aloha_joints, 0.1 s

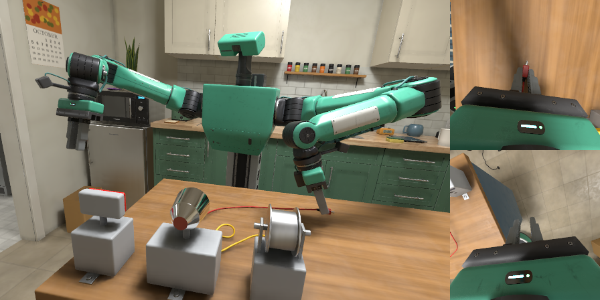R joints 120 49 -115 97 -82 75 -136, 652 -303 168, 26 0 -97, 1 -100 0, 22. L joints 114 54 -123 121 -95 95 -24, 484 354 49, -3 42 -91, 100 6 0, 12. Torso joints 563. Base. Camera 1087 255 332, -92 -29 -25, -31 95 6
[1.985, 0.951, -2.144, 2.103, -1.661, 1.650, -0.415, 0.11, 2.088, 0.864, -2.011, 1.697, -1.429, 1.307, -2.373, 0.20, 0.563, 0.000, 0.000, 0.000]

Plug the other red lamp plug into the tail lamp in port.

[1.978, 0.820, -2.121, 2.068, -1.646, 1.617, -0.470, 0.00, 2.088, 0.864, -2.011, 1.698, -1.429, 1.307, -2.372, 0.20, 0.563, 0.000, 0.000, 0.001]
